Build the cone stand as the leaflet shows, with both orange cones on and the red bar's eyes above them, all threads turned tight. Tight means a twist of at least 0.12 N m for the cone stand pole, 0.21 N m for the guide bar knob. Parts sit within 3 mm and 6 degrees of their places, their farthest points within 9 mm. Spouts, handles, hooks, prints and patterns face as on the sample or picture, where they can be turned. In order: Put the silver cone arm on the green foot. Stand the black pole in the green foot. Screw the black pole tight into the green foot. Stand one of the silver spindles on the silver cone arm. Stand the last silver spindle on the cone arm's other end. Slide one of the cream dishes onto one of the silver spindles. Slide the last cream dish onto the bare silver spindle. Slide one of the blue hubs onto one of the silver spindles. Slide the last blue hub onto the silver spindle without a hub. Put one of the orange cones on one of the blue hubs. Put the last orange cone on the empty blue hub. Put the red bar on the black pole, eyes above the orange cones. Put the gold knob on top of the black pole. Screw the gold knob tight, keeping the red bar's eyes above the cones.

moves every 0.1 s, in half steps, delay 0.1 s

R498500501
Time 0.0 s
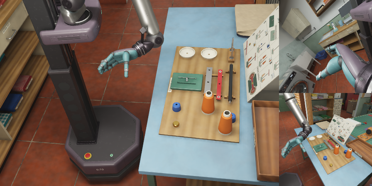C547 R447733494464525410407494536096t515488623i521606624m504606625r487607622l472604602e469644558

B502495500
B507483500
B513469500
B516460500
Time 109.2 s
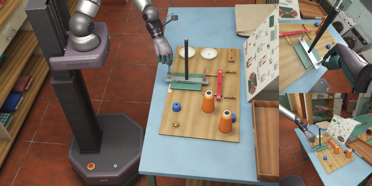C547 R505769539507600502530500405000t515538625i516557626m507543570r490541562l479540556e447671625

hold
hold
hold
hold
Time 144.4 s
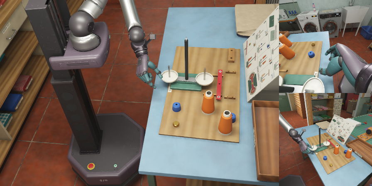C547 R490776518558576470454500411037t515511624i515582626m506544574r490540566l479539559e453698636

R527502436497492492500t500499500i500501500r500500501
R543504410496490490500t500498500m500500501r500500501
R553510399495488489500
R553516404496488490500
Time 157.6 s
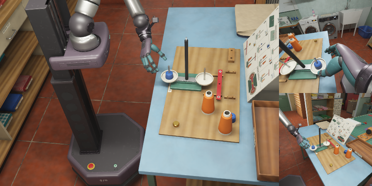C547 R496771544559572463453494412076t515503625i521591626m504595625r487594622l473595607e446662617

R579418415490446537500t500506500i500494500m500489500r500495500l500492501
R589434407488442538500t500505500i500494500m500495500r500495500
R600456400487440536500i500496500m500497500
R606474394487440536500t500502500i500497500
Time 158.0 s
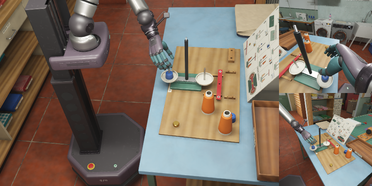C547 R509759532552582476483483403059t515510624i521585625m504583625r487585622l473584609e446652606

R607488391487440539500t500501500i500498500r500499500
R609494390488442541500t500504500i500498500m500498500
R610498389488442541500t500501500i500499500m500499500
R610496389489442540500
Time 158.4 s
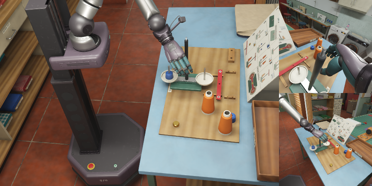C547 R527756515539591486522476405055t515512624i521582625m504581625r487582622l473584609e459655595

R612496388488440538500m500501500
R611502391488440538500
R607518396488440538500
R603538403488440538500
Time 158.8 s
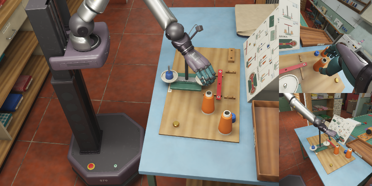C547 R545757497521597490557480421054t515513624i521581625m504581625r487582622l473584609e470656572

R595560410490442537500
R585576421491446534500e558602381
R571584432492452529500e554610401
R556586449493462523500e545606420
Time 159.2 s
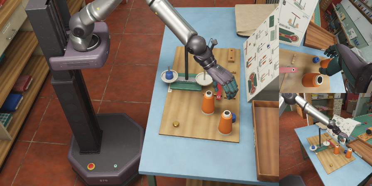C547 R561765481502599487583492446054t515513624i521581625m504581625r487582622l473584609e479668550

R534582467497474514500e531586443
R516568483e520562464
R506542494e511536479
R500520500
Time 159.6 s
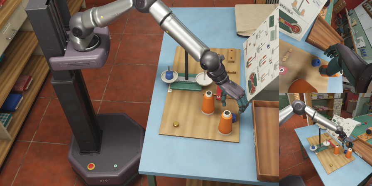C547 R568778474493598484592500461054t515513624i521581625m504581625r487582622l473584609e486683539

hold
R498502501
R498500501
hold
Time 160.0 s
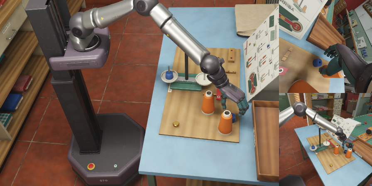C547 R568781473494599484592500462054t515513624i521581625m504581625r487582622l473584609e486685538

hold
hold
R498498504
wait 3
R497514499498500501500t500503500i500496500m500496500r500496500l500496500
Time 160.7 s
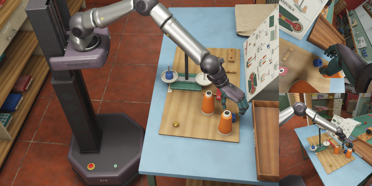C547 R568781474494599484592500462054t515513624i521581625m504581625r487582622l473584609e486685538

R495532496i500498500m500499500
R495546496t500508500i500496500m500498500
R494548494t500502500i500499500m500499500
R497542495t500506500i500496500m500497500
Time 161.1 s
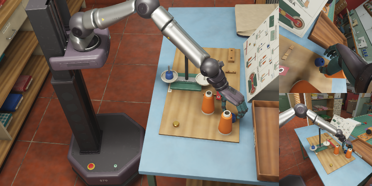C547 R568786473493598484592500462046t515518624i521578625m504579625r487578622l473580609e487687538

R495534496t500498500i500499500m500498500
R497520499
Ri500501500
R498502501
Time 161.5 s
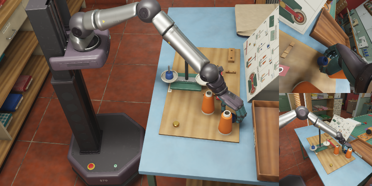C547 R567792473493598483592500462045t515517624i521576625m504577625r487578622l473580609e488691536

hold
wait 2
Rt500505500i500495500m500495500r500495500l500494500
hold
Rt500505500i500495500m500495500r500495500l500494500
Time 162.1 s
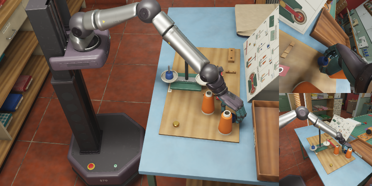C547 R567792473493598483592500462042t515518624i521575625m504575625r487576622l473577609e488691536

Rt500504500i500495500m500495500r500495500l500494500
Rt500504500i500495500m500495500r500495500l500495500
Rt500504500i500495500m500495500r500495500l500495500
Rt500499500i500501500m500495500r500495500l500495500
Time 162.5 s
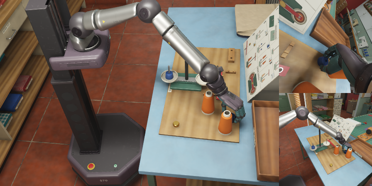C547 R567792473493598483592500462033t515522625i521569626m504569626r487569622l472570609e488691536

Rt500504499i500498499m500499499r500495500
Rt500510498i500496499m500499499
Rt501514497i500494499m500499499
Rt501510498
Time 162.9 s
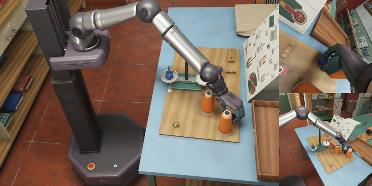C547 R567792473493598483592500462032t515523624i521569625m504569625r487564622l472566609e488691536

Rm500496499r500499500l500499500
Ri499493499
Rt501509499
Rt500510498
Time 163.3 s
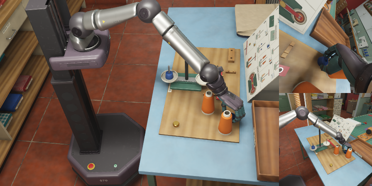C547 R568792473493598483592500462031t515523624i521569626m504568625r487563622l472565609e488691536

hold
R498494501t501511498
R497478502i500493498
R495458510500502500500t501511498
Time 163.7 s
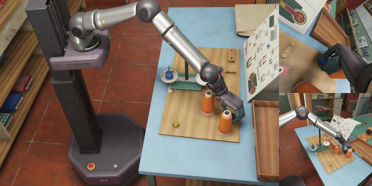C547 R567791473493598484592500462031t515523624i521569626m504568625r487563622l472565609e487691536

R486440535500508500500t501512497
R475430562500516500500
R464424593500526500500
R456420612500532500500t501513497i499492498
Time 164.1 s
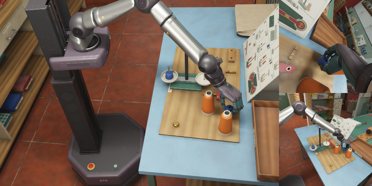C547 R565783479492598484590500457030t515524624i521569625m504568626r487563622l472565609e487684542

R454418623498534501500
R451416627498534501500
R451416627498536501500
R451418627500536500500
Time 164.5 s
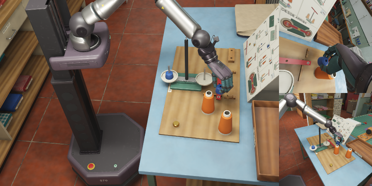C547 R558770499489598485580500441030t515524624i521569625m504568626r487563622l472565609e484674569

R452430624500534500500e448504659
R453448618500532500500
R459476605501528502500
R467500587499522503500
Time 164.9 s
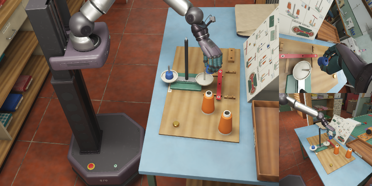C547 R550759520487598488567500426030t515524624i521569625m504568626r487563622l472565609e475672596

R477524554499514503500
R486534527
R494530509
Rt500512497i500492498m501496498
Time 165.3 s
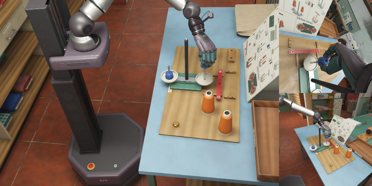C547 R546762529485598489561500421030t515524624i521569625m504568626r487563622l472565609e471677607

hold
hold
hold
hold
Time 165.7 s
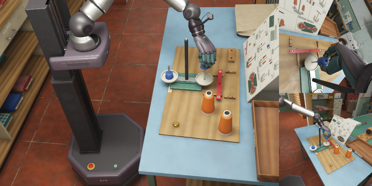C547 R546764530485598489561500421030t515524624i521569625m504568625r487563622l472565609e472678608

R498498497
R499498494
hold
hold
hold
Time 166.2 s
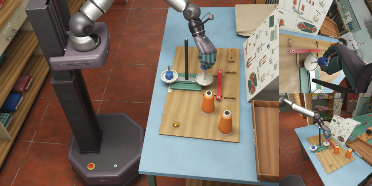C547 R547764529485598489561500421030t515524624i521569625m504568625r487563622l472565609e472678607

hold
R497500499501500497500
R497500499501500494500
R498502501502502492500
R497506499
R497510499
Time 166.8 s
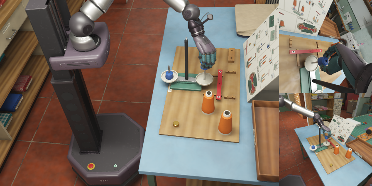C547 R547764529488599489561499421030t515524624i521569625m504568625r487563622l472565609e472677608

R499512498
R498512497t502512498m500496499
R499512498
R497512499
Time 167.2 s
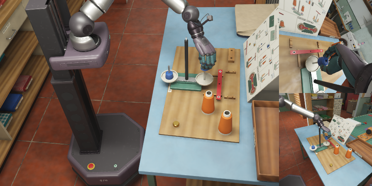C547 R547766530489599490561498420031t515523624i521569625m504568625r487563622l472565609e472678608

R497512499
hold
R498504497
hold
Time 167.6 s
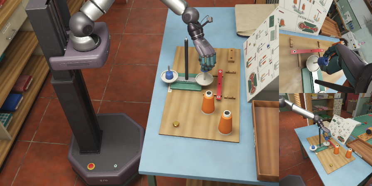C547 R547768530489599490561498420031t515523624i521569625m504568625r487563622l472565609e473679608

hold
hold
R497514499
R497530499
R496548498
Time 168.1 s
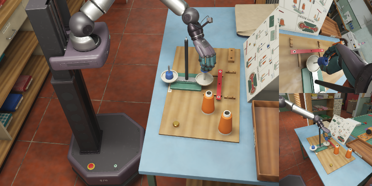C547 R547769530489599490561498420031t515523624i521569625m504568625r487563622l472565609e473680608

R498558497500498500500
R499558498
R498552497
R497542499
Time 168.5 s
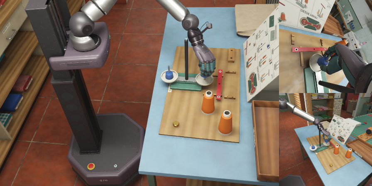C547 R547778530489599489561498421031t515523624i521569625m504568625r487563622l472565609e476684607

R496532498
R497520499
hold
R499502498501500502500
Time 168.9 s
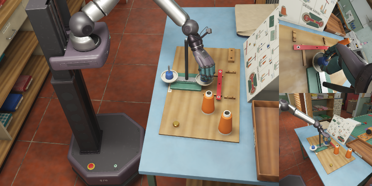C547 R547784530489599489561498421031t515523624i521569625m504568625r487563622l472565609e478687607

hold
hold
hold
Rt500506499i500496499m500498500
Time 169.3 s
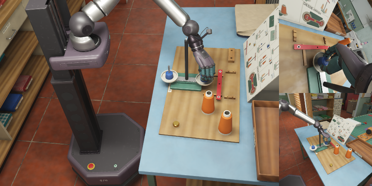C547 R547784530488599490561499421031t515523624i521569625m504568625r487563622l472565609e478688607

Rt499500500i500499500m500499500
Rt500498500i500502500m500502500r500502500l500502500
Rt500496500i500504500m500504500r500505500l500505500
Rt500491500i500510500m500511500r500515500l500515500
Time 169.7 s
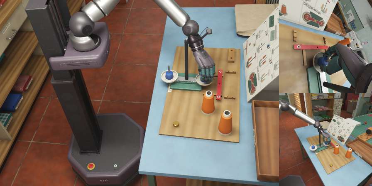C547 R547784530488599490561499421033t515522625i521570625m504569625r487563622l472565609e478688607

Rr500515500l500515500
Rt500495500m500506500
hold
hold
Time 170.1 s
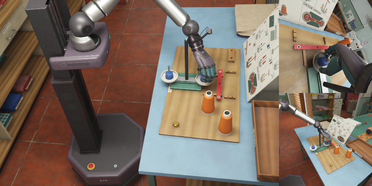C547 R547784530488599490561499421051t515514625i521579625m504579626r487579622l472581609e478688607

hold
Rt500501500
hold
R496490498
R496472498
R498448497
R499426498
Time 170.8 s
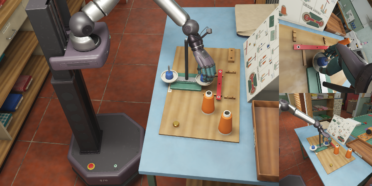C547 R547783530488599490561499421050t515514625i521580625m504579626r487580622l472582609e477687607

R499414498e475460506
R497410499
R497428499
R496454498
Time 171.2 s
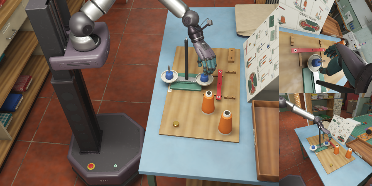C547 R547770530488599490561499421050t515514625i521580625m504579626r487580622l472582609e473680607

hold
hold
hold
hold
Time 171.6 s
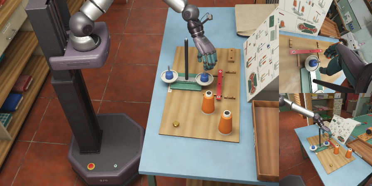C547 R547764530488599490561499421050t515514625i521580625m504579626r487580622l472582609e472677607

Rt500499500i499501500m500499499
Rt500493501i498508501m500489495r500494498l500499500
Rt500484501i496517501m501474480r501477488l503484498
Rt500478499i495522499m502468462r502461465l506462483
Rt500480497i496517497m502477457r502469454l507459461
Rr502485459l504475457
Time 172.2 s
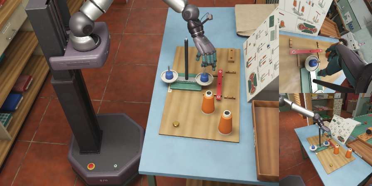C547 R547764530488599490561499421066t515493624i516602625m506546588r489542589l478545592e472677607

Rr501498478l502494471
Rm500500496l500500489
Rm500500498
Rr500500499l500500498
R502492496502502496500t500515502i499486502l500501497
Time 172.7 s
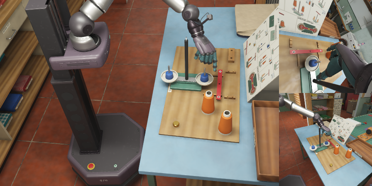C547 R547764530488599490561499421072t515488623i515605624m506544575r490540567l479538563e472677607

R514468489508504486500t500509502i499492502r500500499l500501497
R524450471514508473500t500506501i500496501
R522450432521512461500t500505500i500496500
R512466398524516455500t500504500
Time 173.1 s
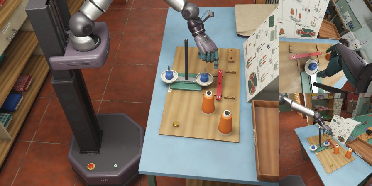C547 R550758526500600496558497419058t515498624i515596626m506544574r490540566l479539560e471671601

R501484380524516455500t500505500i500496500
R493498379521514459500t500505500i500497500e497428335
R488506390520512464500t500501500i500501500e485436324
R487506402516510469500t500505500i500495500m500500499r500500499l500500499e473448324
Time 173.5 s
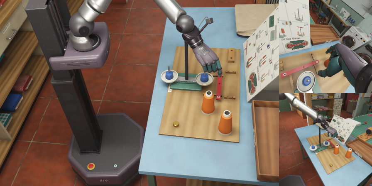C547 R551758507524597509550496414049t515503624i515591626m506544574r490540566l479539560e471658575

R488506416514510473500t500502500i500498500m500499500r500501500l500500499
R489506422513508475500t500504500
R490506426513508475500t501500500i500501500r500500501
R491504421512508474500t500505500i500496500m500500499r500500499e431502312
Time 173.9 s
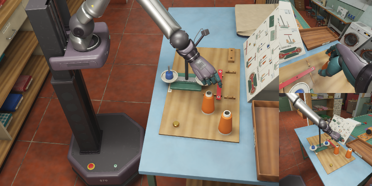C547 R550759495537592514546496411045t515506624i515589626m506543574r490541566l478539559e467653553

R492502418514508473500t500499500i500501500m500501500r500499500l500500501e426520324
R492504415514510470500t500504500i501496500m500501499r500500499l501500500e428536338
R491508406518510468500t500497500i500501500m500500501r500500501e420554338
R490512389521512461500e403582325
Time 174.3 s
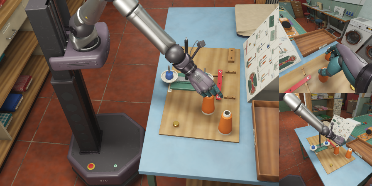C547 R550760481551584518540496409042t515508624i515587626m506544574r490540565l479539559e455655524

R489514375523514457500e389610322
R490520374521514459500
R496526394517512463500
R505540436511508477500
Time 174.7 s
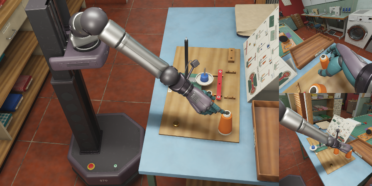C547 R550763462569568523533499406045t515505624i515588626m506543575r490540566l479539559e440671496

R511546472506504487500
R510534494503502493500
hold
hold
